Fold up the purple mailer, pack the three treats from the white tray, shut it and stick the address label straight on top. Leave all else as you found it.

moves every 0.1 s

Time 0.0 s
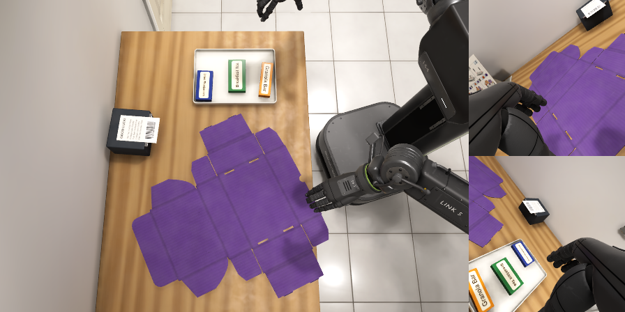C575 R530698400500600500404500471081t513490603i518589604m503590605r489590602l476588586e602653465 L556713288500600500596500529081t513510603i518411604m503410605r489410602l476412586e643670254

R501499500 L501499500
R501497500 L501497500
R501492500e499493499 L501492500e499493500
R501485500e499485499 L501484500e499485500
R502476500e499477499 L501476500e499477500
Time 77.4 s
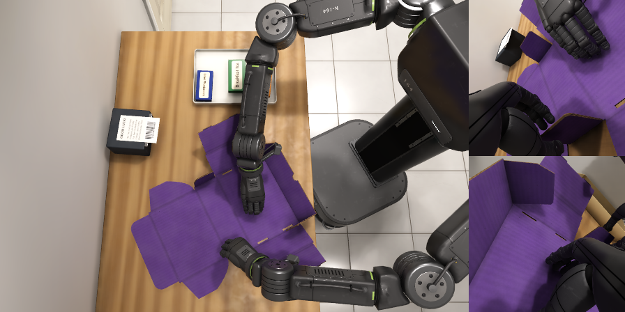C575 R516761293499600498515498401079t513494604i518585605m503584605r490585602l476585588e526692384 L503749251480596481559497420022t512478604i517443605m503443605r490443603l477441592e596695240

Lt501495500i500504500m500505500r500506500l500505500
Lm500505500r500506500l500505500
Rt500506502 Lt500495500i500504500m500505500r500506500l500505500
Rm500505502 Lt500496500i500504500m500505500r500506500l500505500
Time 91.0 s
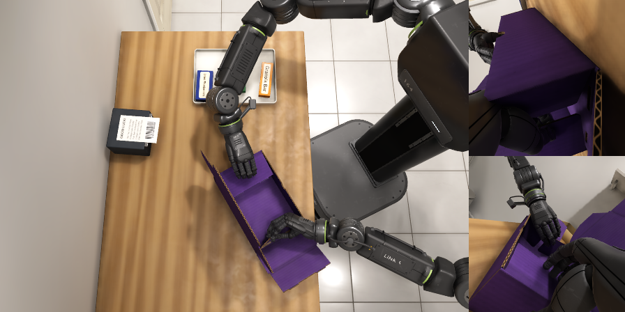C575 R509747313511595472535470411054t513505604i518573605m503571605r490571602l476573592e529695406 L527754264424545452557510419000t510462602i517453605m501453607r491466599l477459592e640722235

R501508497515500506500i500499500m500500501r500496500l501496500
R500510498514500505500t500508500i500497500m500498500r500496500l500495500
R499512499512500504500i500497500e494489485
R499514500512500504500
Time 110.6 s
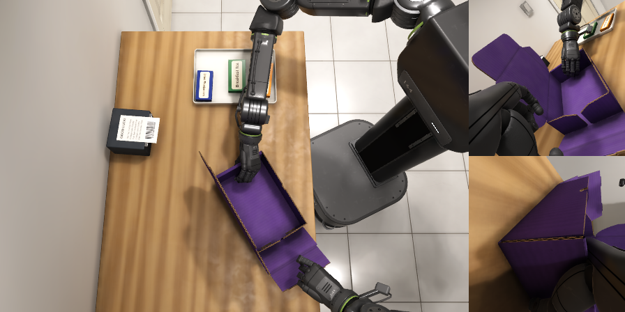C575 R505760311450582473545498411025t513520604i518558605m503558605r489558602l477560592e530694409 L545725242485598514572521434030t513490591i513432591m505464562r492466556l482467550e640682217

hold
Rt500501500
hold
L500500500
hold
Rt500501500
L500500501
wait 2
Lt500500501i500499502m500500501
Lt500503506i500494508m500499508r500500502l501500501
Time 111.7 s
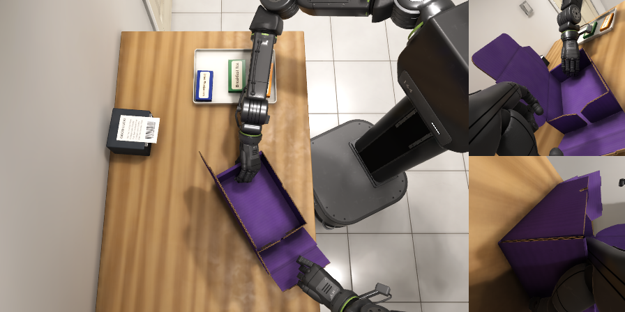C575 R505760311450582473545498411024t513521605i518558605m503558605r489558602l477560592e530694409 L545726242485598514572521434030t513490591i513431592m505464562r492466556l482467550e640682217

Lt501510511i502486512m499492527r499499520l501502512
Lt498516512i503481510m499469540r497478542l499492532
Lt498516507i504486505m499450534r497453543l495466540
Lt501510502i504495501m499454517r499449527l493448526
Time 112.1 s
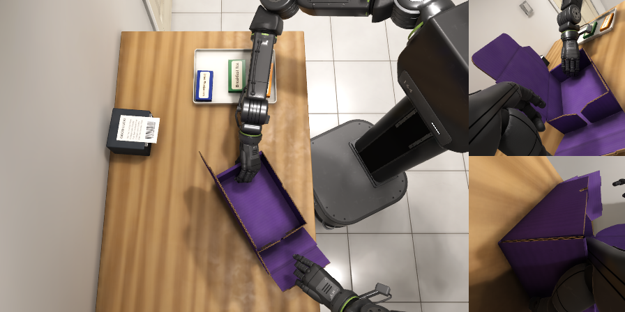C575 R505760311450582473545498411024t513521605i518558605m503558605r489558602l477560592e530694409 L545726242485598514572521434068t512505604i515411604m503438602r490450596l481461581e640682217

Lt500505499i502500500m500473503l495456507
Rt500500499 Lm500490499r501484499l498474494
Lr500492498l500489495
Ri499500501 Lt500501500
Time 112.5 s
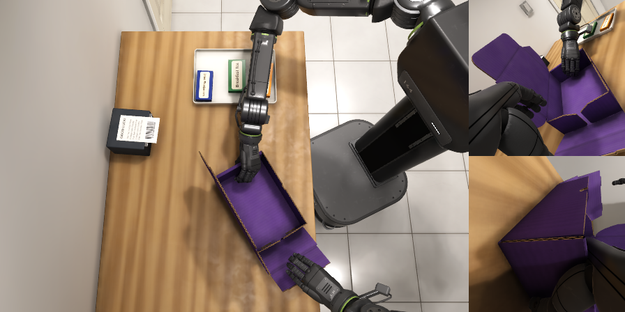C575 R505760311450582473545498411024t513521604i518558605m503558605r489558602l477560592e530694409 L545726242485598514572521434081t513510603i518411604m503411605r490414603l476418589e640682217

hold
hold
Rt500500501 Lr500499500
L505501495499502500500t500494501i500509501m500505500r500506500l500504502
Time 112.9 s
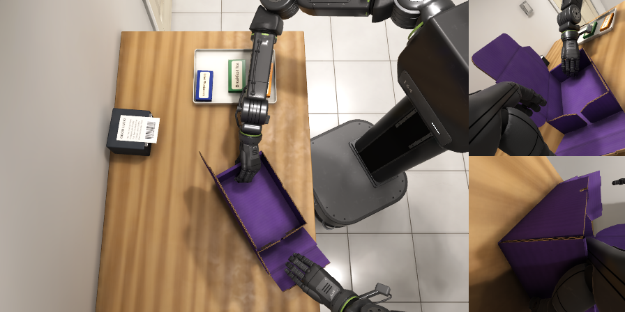C575 R505760311450582473545498411024t513521604i517558606m503558605r489558602l477560592e530694409 L545726242485598514572521434081t513510603i517411604m503411605r489410602l476413586e640682217

Ri501500499 L514503485498505499500r500506500
L524505475498508498500m500505500l500504502
L529506469497510498500t500495500m500505500r500505500l500502501
L529510469497511497500t500496500i500502500m500501500
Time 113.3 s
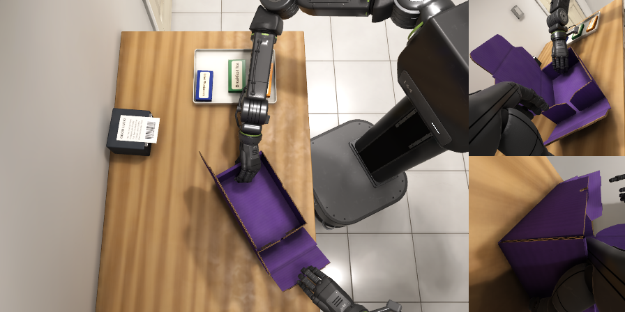C575 R505760311450582473545498411024t513521605i518557605m503558605r489558602l477560592e530694409 L552727234487598513566518427072t513503604i517420605m503417605r490418602l477420590e644682217

L525516473497510498500t500492501i500504501m500502500
L519524480498508498500t500498500i500500501
L512529487t500501500i500499500m500503500
L507533494t500502500
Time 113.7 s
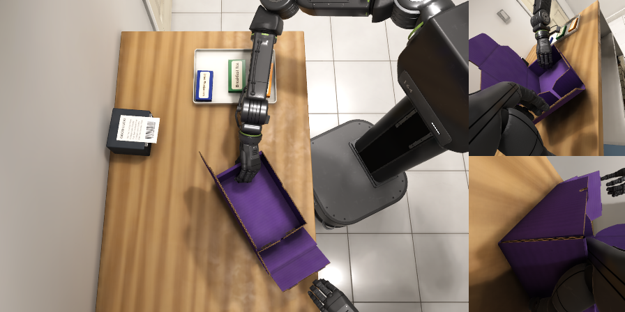C575 R505760311450582473545498411024t513521605i518557605m503558605r489558602l477560592e530694409 L559735227490599512560516422068t513500605i517421606m503419605r490420602l477420590e646684217

L503534498
L501529501
L500518501
hold
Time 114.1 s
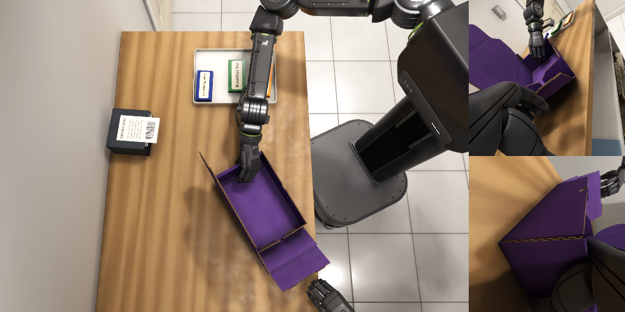C575 R505760311450582473545498411024t513521605i518557605m503558605r489558602l477560592e530694409 L559744226491599512560515422068t513501605i517421605m503420605r490420602l477420590e645687218

hold
Rt501501499
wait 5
Rt500500501
Rt499500501
hold
hold
hold
L492501514e492498500
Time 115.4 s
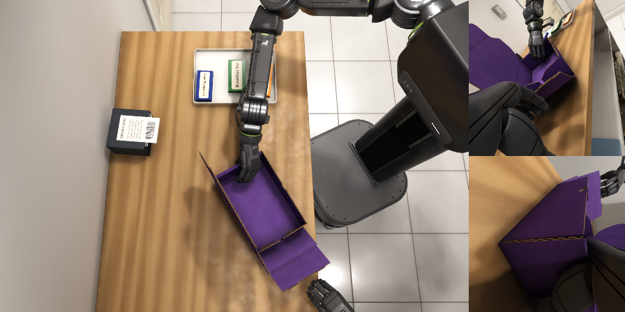C575 R505760311450582473545498411024t512521605i518557605m503558605r489558602l477560592e530694409 L559744226491599512560515422068t513501605i517421605m503420605r490420602l477420590e645687218

L484501526
L481494532501500500500
L482487532503500502500
L481483534506500504500
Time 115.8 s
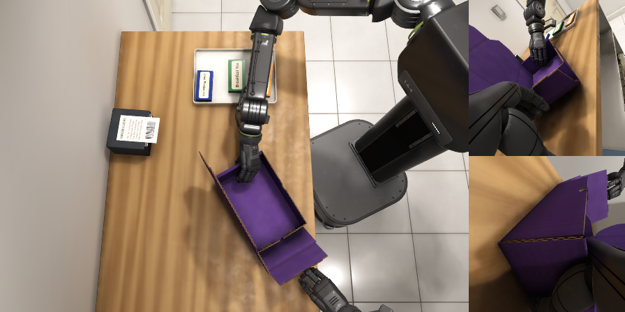C575 R505760311450582473545498411024t512521605i518558605m503558605r489558602l477560592e530694409 L554743234490599513560516422068t513501605i517421605m503420605r490420602l477420590e641687218

L479486539509500507500i500499500
Rt500500499 L475490546512500509500
L473495550514500511500t500501500m500499500
L473501550516500512500e484522508
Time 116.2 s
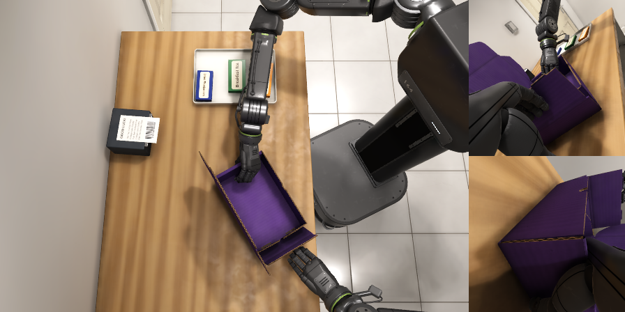C575 R505760311450582473545498411024t512521604i518557605m503558605r489558602l477560592e530694409 L546739248482595524558530424068t513501605i517420605m503421605r490420602l477420590e638690219

Rt501500500 L474507548517500513500i500501500m500500501r500501500l500501500e483527510
L477512543514500511500t500495500i500503500m500502500
L480515536510500508500t500486501i500506501m500505500r500506500l500504502
L485513526504500504500t501474499i500510500m500508499
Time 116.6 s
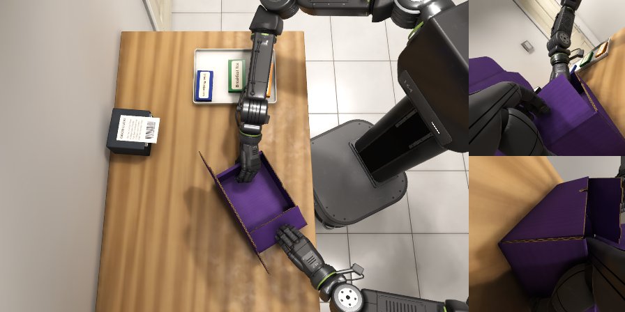C575 R505760311450582473545498411024t513521604i518557605m503558605r489558602l477560592e530694409 L538742263470587539553549431060t513497605i517426606m503422605r490421602l477423591e632699222

L490511518500500501500t502462493i500517499m500512499
L494509512498500498500t503467490i500518497m500513498
Rt500501500 L496508509496500497500t500513500i501497500m500501501r500504500l500501500
Rt500502500 L496507509493500495500t501519501i501490500r500503500
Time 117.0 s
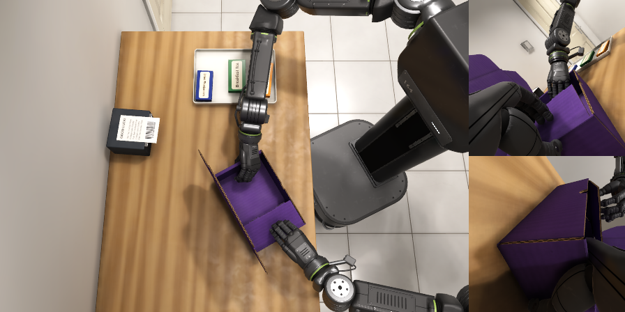C575 R505761311451582472545497411026t513519604i518557605m503558605r489558602l477560592e530694409 L535745267470587539553549431028t511478603i517440605m503435604r490426602l477425592e629701223

L496508509490500492500t502521501i501486500m500495501
Rt500503500 L497507506487500490500i501491500m500498500l500502500
L498505503486500489500t500501500i500499500
Rt500503500 L498505503485500489500t500496500i500502500m500499500e480476499
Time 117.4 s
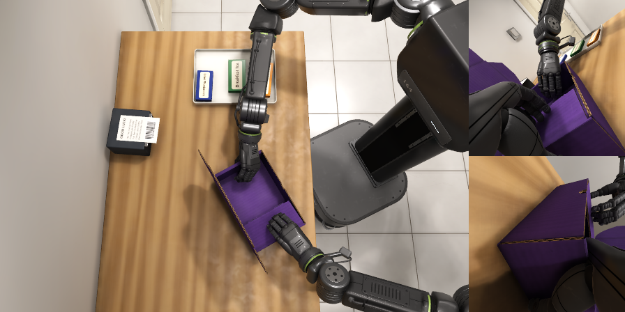C575 R504761311451583472545497411025t513520605i518558605m503558605r489558602l477560592e530694409 L534747269478593530557537426057t513497604i518426605m503430605r490428602l477427592e624696223

L498505502486500490500t500496500m500502500r500503500l500503500e478478501
L499507502487500491500t500495500i500505500m500503500e480481502
Rt500504500 L500509501489500492500i500502500m500501500r500503500
L500511500490500492500t500488499i500506500m500503500r500505500l500504500
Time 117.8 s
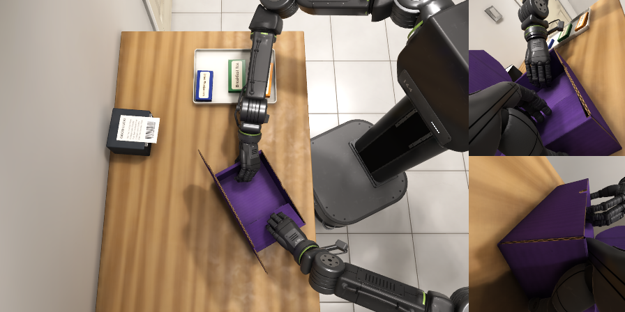C575 R504761311451583472545497411025t513520605i518558605m503558605r489558602l477560592e530694409 L534749269489598514560517422048t513492605i518430605m503431605r490431602l477430592e619690223

L500512499490500492500t500493500i500503500m500501500
L497514498488501491500
Rt500504499i500500501 L495517496485502489500r500501500
L493518495483503487500
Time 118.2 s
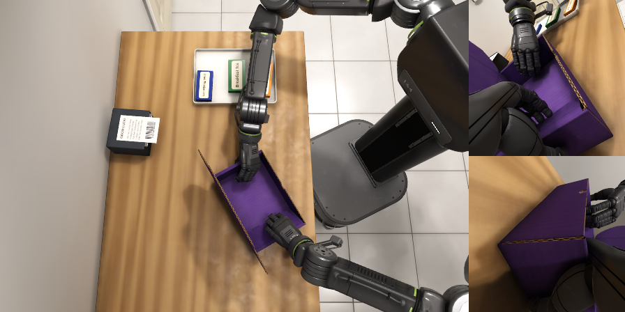C575 R504761311451583473545497411025t513520605i518558605m503558605r489558602l477560592e530694409 L534753268498600503560504420041t513486604i518433605m503432605r490434602l477433592e612687225

L492517494482503487500t500495499i500505500m500505500l500502500
L495512494487502490500t500495499l500505500
Rt500504499 L498507495492501495500t500495499i500505500m500505500l500505500
L501503496t500496500i500504500m500504500l500505500
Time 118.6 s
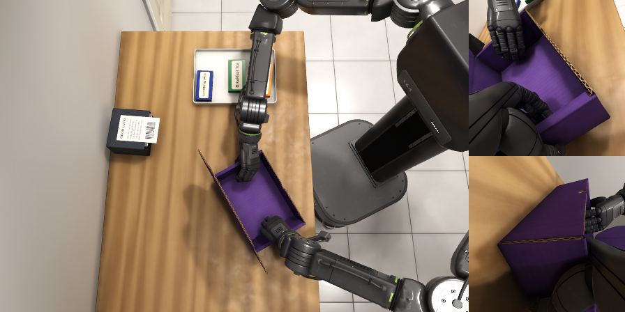C575 R504760311451582472545497411025t513521605i517557606m503558605r489558602l477560592e530694409 L532758266511598485557482420032t513481604i518437605m503436605r490435602l477437592e604685230

Ri500501500 L502502496499500501500t500496500i499504500m500504500
Ri500501499 L503501496501500507500m500504500r500501500l500503500e509499494
L505502495501501514500t500497500i500504500l500503500
Rt500504499 L506502495502502519500i500504499l500502500
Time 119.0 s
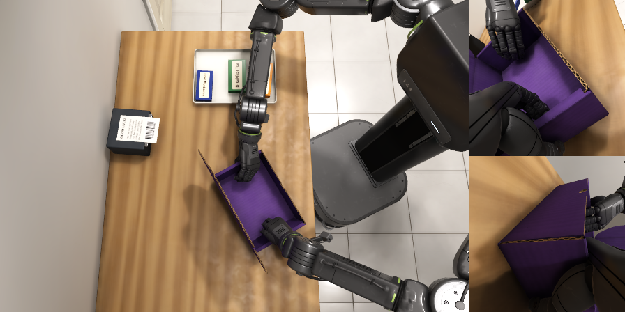C575 R504761311451583472545497411025t513521604i517558605m503558605r489558602l477560592e530694409 L532759265505599485557485419029t513478604i518438606m504437605r490435602l477441592e606685228

Rt500504499 L506502494502502521500m500505499
Ri500499500 L506501495503502522500m500504499
L506501495503502523500r500501500
L506501495502503523500
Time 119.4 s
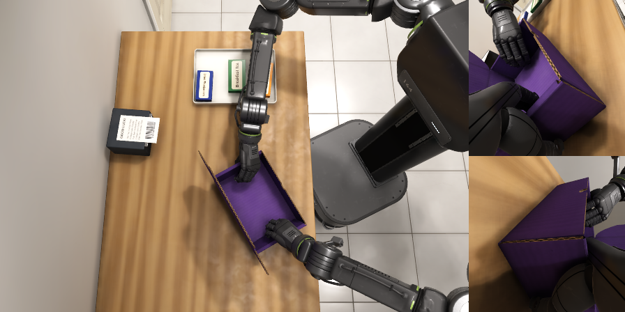C575 R504761311451583473545498411023t513522604i517558605m503558605r489558602l477560592e530694409 L533759264481597488557501418027t513477604i518438605m504437605r490436602l477442592e616687224

Rt500503500 L505501496502502522500t500498499i499505499m500504499
L504500496501501516500t500497499i499506499r500501500
L503500497501500509500t500496499i499507499m500505499
Rt500502500 Lt500495499i500509499m500507499r500501500
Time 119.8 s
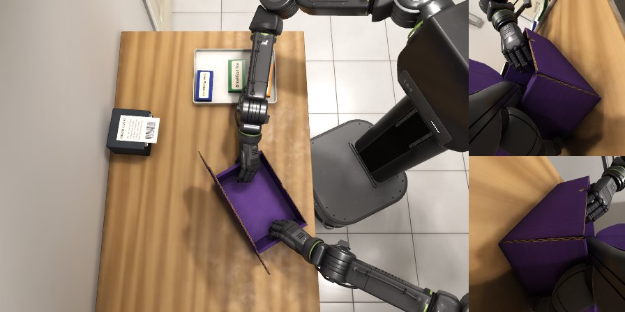C575 R504761311450582473545498411022t513523604i517557605m503558605r489558602l477560592e530694409 L534759264463592490554513417025t513474603i518437605m504437605r490437602l477441592e623690222

Rt500501500 Lt500494499i500510499r500501500
Lt500494498r500502500
L500500498500500500500t501493498i499511498m500507498
Lt501492497i499512497r500502500
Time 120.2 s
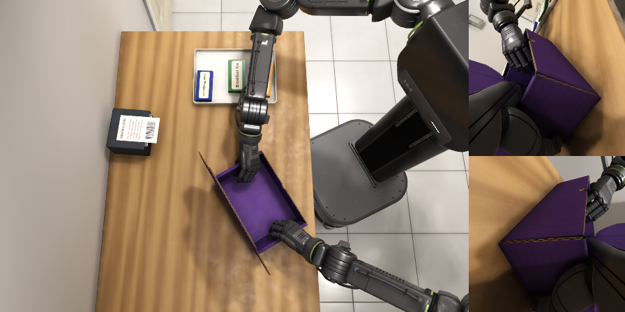C575 R504761311450582473545498411023t513523604i517557605m503558605r489558602l477560592e530694409 L534759264462592490553513416023t513473603i518438606m504438606r490438602l477441592e623690222

Rt500500499 Lt501491497m500508498
Lt501490497i499512497r500502500l500502500
Lt501489496i499513497m500508498
L501498499t500494498i500506499m500504499r500501500l500501500
Rt500500501 L500496500500498500500t500500499i501500500m500499500r500499500l500499500
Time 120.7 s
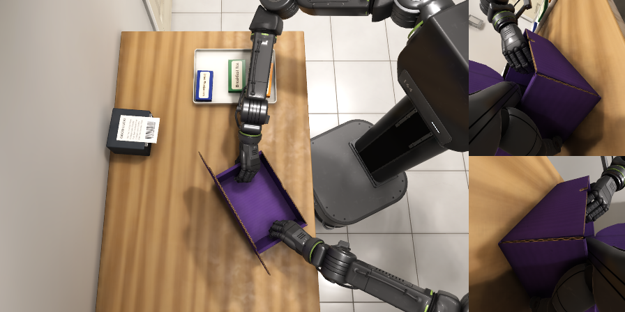C575 R504761311450582473545498411023t513522604i517557605m503558605r489558602l477560592e530694409 L534759264462592490553513416022t513473603i518439605m504439606r490439602l477442592e623690222

Rt500499501 L500495501t500501500i500499500l500498500
Lt500502500i500498500m500498500r500498500l500498500
L499497502500499495500t500502501i499498500m500498500r500497500l500497500
L497498504499498486500t500503501i500498500m500497500r500497500l500497500e480491505
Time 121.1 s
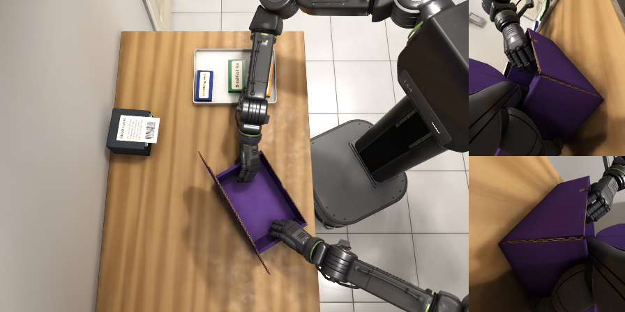C575 R504761311450582473545498411024t512521605i517557605m503558605r489558602l477560592e530694409 L534758264462592490555513417027t513475603i518436606m504436606r490437602l477440592e623690222

L494499506498497478500i500497500m500497500r500497500l500497500e469486509
L493500506497497473500t500502500r500499500l500498500
L493500507497497471500m500498499
L493500507497497471500r500501500
